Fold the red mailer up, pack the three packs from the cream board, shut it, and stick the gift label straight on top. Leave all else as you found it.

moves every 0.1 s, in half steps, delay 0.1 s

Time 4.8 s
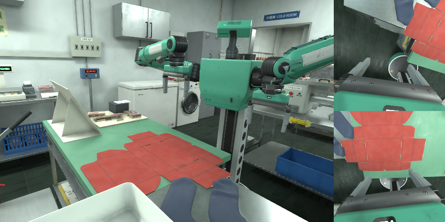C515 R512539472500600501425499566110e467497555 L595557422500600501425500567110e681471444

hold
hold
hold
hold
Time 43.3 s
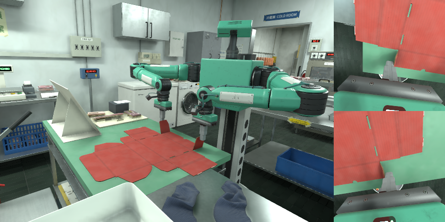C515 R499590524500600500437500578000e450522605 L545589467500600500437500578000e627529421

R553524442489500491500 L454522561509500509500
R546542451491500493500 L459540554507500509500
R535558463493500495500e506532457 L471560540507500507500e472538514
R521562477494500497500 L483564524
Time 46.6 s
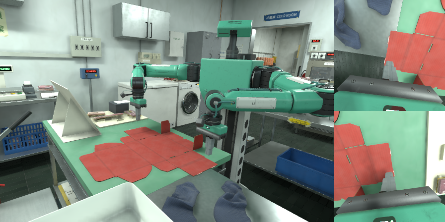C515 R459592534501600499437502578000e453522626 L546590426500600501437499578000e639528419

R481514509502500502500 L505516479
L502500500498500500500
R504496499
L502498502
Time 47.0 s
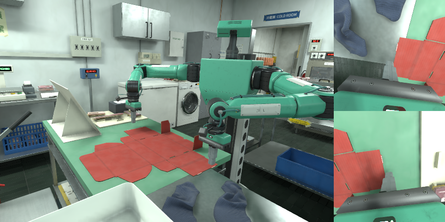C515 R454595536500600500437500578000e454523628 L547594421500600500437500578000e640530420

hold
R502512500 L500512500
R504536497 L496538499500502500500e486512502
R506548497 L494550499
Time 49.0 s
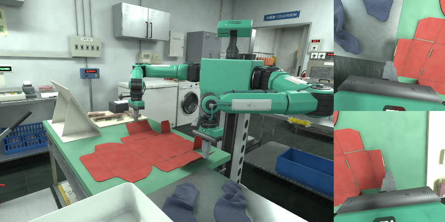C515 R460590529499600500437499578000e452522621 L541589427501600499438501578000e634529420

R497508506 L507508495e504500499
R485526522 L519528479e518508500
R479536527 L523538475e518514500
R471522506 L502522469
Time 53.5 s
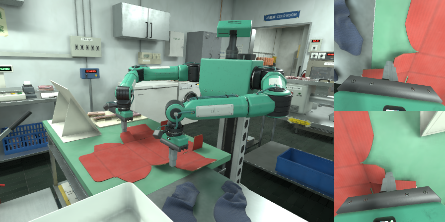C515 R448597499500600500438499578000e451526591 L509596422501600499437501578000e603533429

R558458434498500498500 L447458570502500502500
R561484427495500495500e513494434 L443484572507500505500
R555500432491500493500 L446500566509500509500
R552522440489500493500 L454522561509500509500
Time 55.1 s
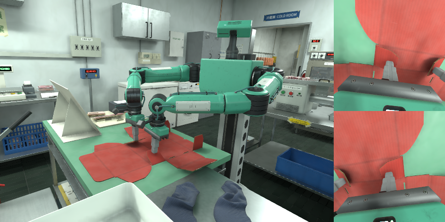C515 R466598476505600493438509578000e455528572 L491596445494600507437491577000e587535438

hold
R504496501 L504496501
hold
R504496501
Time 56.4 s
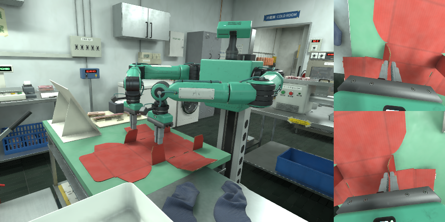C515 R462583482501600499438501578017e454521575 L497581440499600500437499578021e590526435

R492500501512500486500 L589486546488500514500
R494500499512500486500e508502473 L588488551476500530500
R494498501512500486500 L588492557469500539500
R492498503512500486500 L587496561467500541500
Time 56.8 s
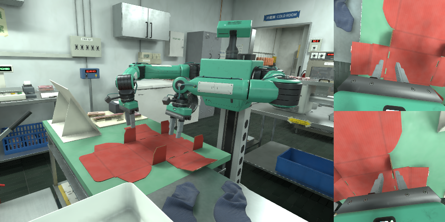C515 R459582482511599508438500578035e455520572 L514578449485598488437500578035e607523426

R490502503512500486500 L585508563467500539500
R490500501512500484500 L583510563467500539500
R490500503512500484500 L580514566469500539500
R490500503512500486500 L578514566469500539500
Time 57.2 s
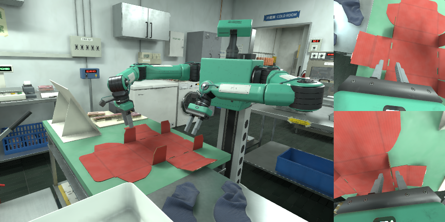C515 R457582483522596517438500578035e457521567 L532579462458584465437501577035e624524421

L550508544479500527500e510530499
R500498502502500498500 L521502519
R500498502 L502498502
R500498502500500500500
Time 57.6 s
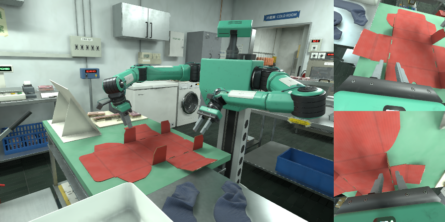C515 R456582483527594521438500578035e458523563 L540581469446572456437500577035e627530421

R502502502502500498500 L500502500498500502500
R505526503512500486500 L502524502484500518500
R507554505523500473500 L506548503468500535500
R513564506528500466500 L507558507464500543500e492584515
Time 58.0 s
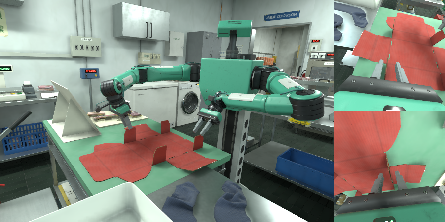C515 R456586483533591526438500578035e459524561 L541584469440564451437500577035e626533421

R517552508524500470465 L503550506467500541465e490574517
R515528508514500482500 L501530508479502527500
hold
L503498504496500503500
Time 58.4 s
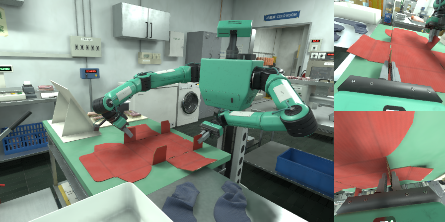C515 R459595484549579538438500579005e466534549 L541593470428538442437500578003e625548425

R502498502500500500500
R502498502
L498500500502500500500
R505494503495500507500 L495496497509500491500
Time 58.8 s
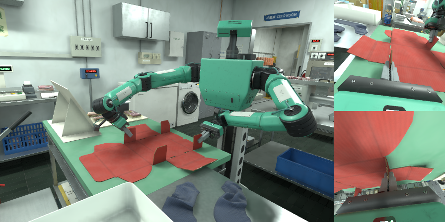C515 R459595484548579538438500578002e467534549 L541593470428538442437500578002e624548425

R507492505490500514500 L491492493517500479500
R509490507483502521500 L486490490526500468500e504450487
R511490509479502523500 L484490488533498461500e500436486
R514488510475500528500 L482492486536498455500
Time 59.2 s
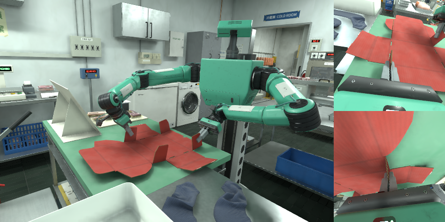C515 R460594485538587531438499578002e462531556 L539592469436557449438501578002e626542423

R516488512472500532500e467468571 L482494484540498452500
R518490514469500537500 L480496485542498452500
R518490514467500539500 L480500485540498452500
R520492513467498541500 L480502485540498452500
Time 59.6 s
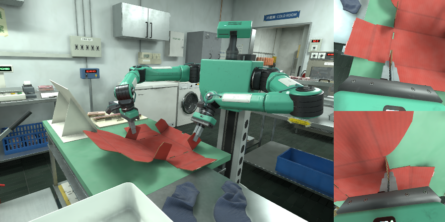C515 R463592487514598512438499579002e455525571 L535591465461587469438500578002e625531421

R520496515465498541500 L480506485540498452500e457480510
R521498517465498541500 L480510485538498452500e449494513
R523500517464498543500 L482512486538498452500
R523504517464498543500 L484516488536498455500
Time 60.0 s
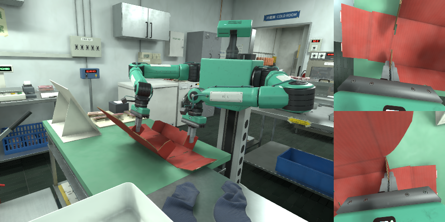C515 R467592491478596484438499579002e451520587 L530592462500600500438500578002e615527424

R520506515465498543500 L486516488533498459500
R520508513465498543500 L489516491528498466500
R520510513465498543500 L493514495523498473500
R518512512467498541500 L496510499514500484500
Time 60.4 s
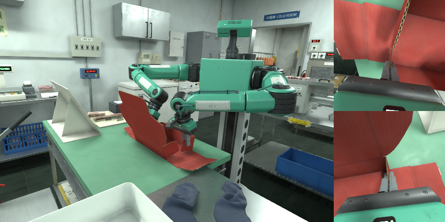C515 R470593493453581464438500579002e451523591 L528594460525595520437500578002e606530427

R515512510471498536500 L500506500
R511510505481498523500
R504510499
R502510498 L500504502500498500500
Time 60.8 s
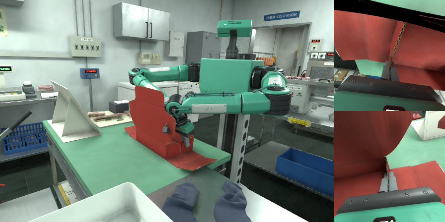C515 R472595495439563452438500578002e451530591 L528594460529593523438500578002e602532429

R500510498 L500504500
R500510498497500505500
hold
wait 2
L500502500499500504523
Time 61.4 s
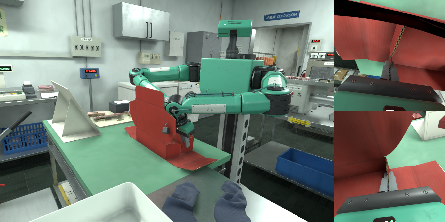C515 R472595495439563452438500578002e451530591 L528594460530592524437500578002e602532429

L500490500491500511500
L502474498486498518500
L501458496485498522500e530466484
L501450494487500524500
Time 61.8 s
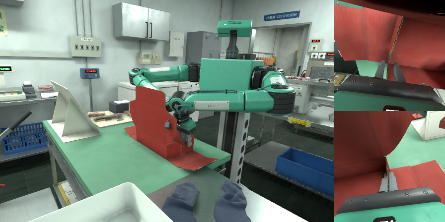C515 R472595495440563451437500578002e451530591 L528592459522596518437500578025e605531428

L499446494489500524500
L499450490493498523475
L506464473497498523500
L516482457501498522500
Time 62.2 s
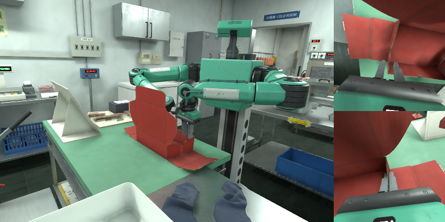C515 R472595495440563451437500578002e451531591 L527581458505599511437494577013e612524424

L521490447503498522500
L523494444505500522500
L530506437509500519500e575514488
L541522428514500516500
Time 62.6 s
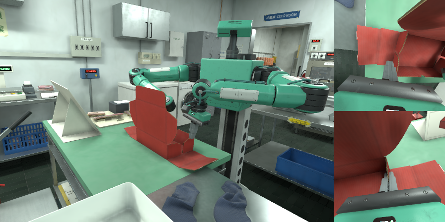C515 R473595495440563451437500578002e451531591 L531579446489598514438482577000e627525421

L544530423518498514500
L544530423518500514500
L544532423516500514500
L542532426516500514500e553522505
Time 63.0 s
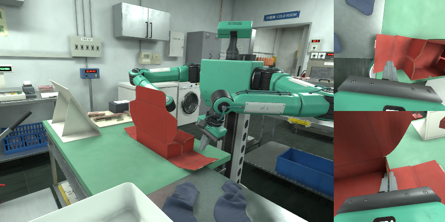C515 R473595495440563451437500578002e451531591 L540586431479594526441467574000e643531419

L537542443e535520505
L525548464
L514536486500500500500
hold
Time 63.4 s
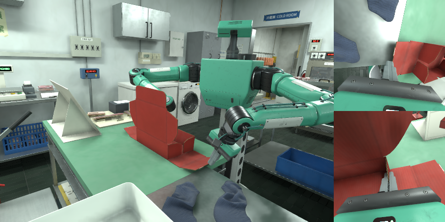C515 R473595494440563451437500578002e451531591 L547595420475591532443459571000e651536420

L500498502
hold
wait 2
L498498502
L497498505
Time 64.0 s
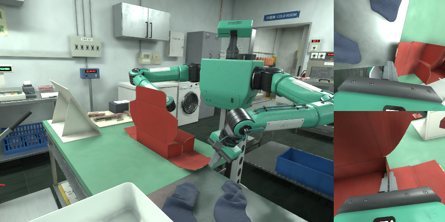C515 R473595494440563451437500578002e451531591 L547595419474591532443459571000e652537421

hold
hold
hold
L499520510500498500500
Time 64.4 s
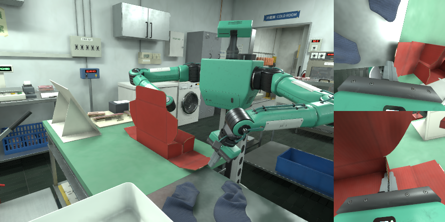C515 R473595494440563451437500578002e451531591 L546595420474591532443459571000e652537421

L497538521
L493534525
L489512520
L488484516497496505500
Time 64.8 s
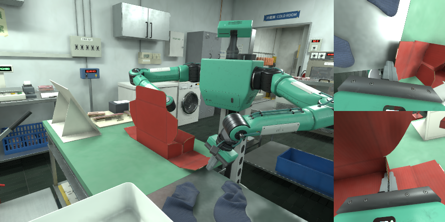C515 R473595494440563451437500578002e451531591 L545601423474591531442459571000e651539421

L486460518493494509500
L479438527488492514500
L474428534484490518520e512468496
L472428534483488521500e516474498
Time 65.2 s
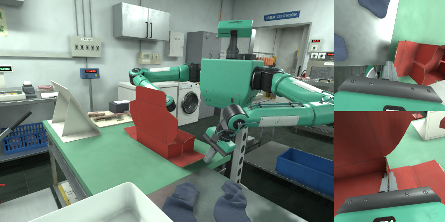C515 R473595494440563451437500578002e451531591 L542592427466591524441460570000e653537421

L474434534483488521537e510478499
L472446534485490520500
L469454539485490520519
L465466543485490520500
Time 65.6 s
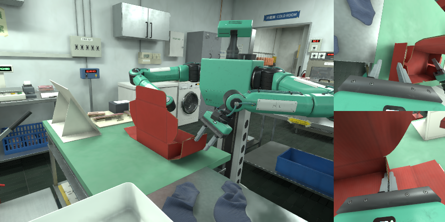C515 R473595494440563451437501578002e451531591 L537580434452587510441460570055e656532420

L462470548486490518500
L457478552
L455486555
L457500554
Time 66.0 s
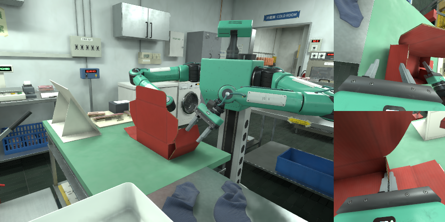C515 R473595494440563451437501578002e451531591 L529575443443582500441459570059e651532420

L460512550e445504499
L466526545
L467536541498500500500
L475546536
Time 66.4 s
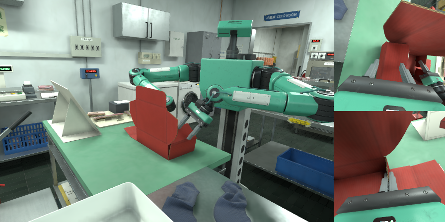C515 R473595494440563451437500578002e451531591 L520578453443582500441459570060e640533420

L480550529497502496500
L487546520487504482500
L494540513475504465500
L497542510469504450500e391466517
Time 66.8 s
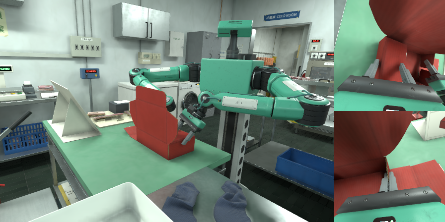C515 R473595494439563451437500578002e451531591 L517587458453588493438473574060e626536422

L499552508470504445500e384468526
L503548504481502462500
L510538499492500485488
L513532492
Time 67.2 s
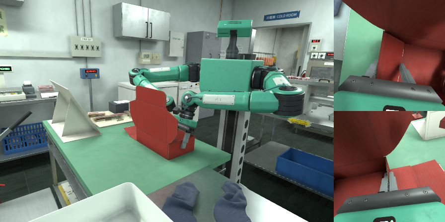C515 R473595495440563451437501578002e451531590 L517595459476595480436500577060e611531425

L516524486500500500490
L513518488502502500481
L512508486500500500460
L512500486500500500460
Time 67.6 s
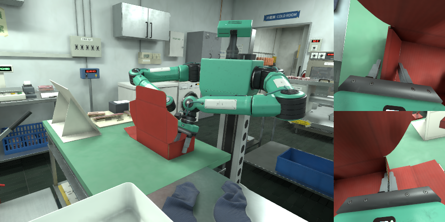C515 R473595495440563451437501578002e451531591 L519600456476595480436500577030e614534425

L511496490500500500470
L507500493
hold
hold
